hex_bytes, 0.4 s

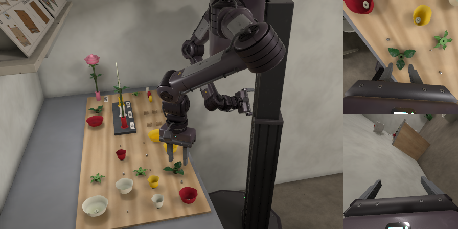R 422 719 1493, 90 18 40, 12 79 -60, 110. L -2 628 875, 0 100 0, -91 0 41, 42. Base. Camera 1552, -2 46 89, 100 4 0

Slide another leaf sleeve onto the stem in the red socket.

8008008008008008000007FF7F88948008008009DD800800800
